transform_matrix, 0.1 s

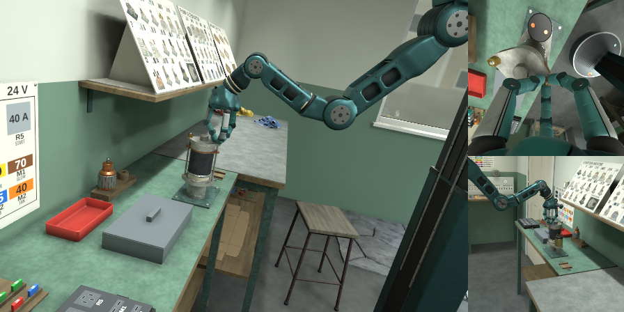R 613 55 213, 0 0 -100, -100 9 0, 7, tips 0 -11 152, 11 6 151, -11 6 152. Base. Camera 438 954 462, 12 -94 -31, -97 -19 18
matrix: -0.087 -0.996 0.004 0.613 -0.996 0.087 0.004 0.055 -0.005 -0.004 -1.000 0.213; gripper: 0.007; thumb: 0.000 -0.011 0.152; index: 0.011 0.006 0.151; middle: -0.011 0.006 0.152
base: 0.000 0.000 0.000

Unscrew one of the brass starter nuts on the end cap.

matrix: -0.117 -0.993 -0.003 0.611 -0.993 0.117 -0.001 0.054 0.001 0.003 -1.000 0.215; gripper: 0.000; thumb: 0.000 -0.005 0.149; index: 0.004 0.002 0.148; middle: -0.003 0.002 0.147
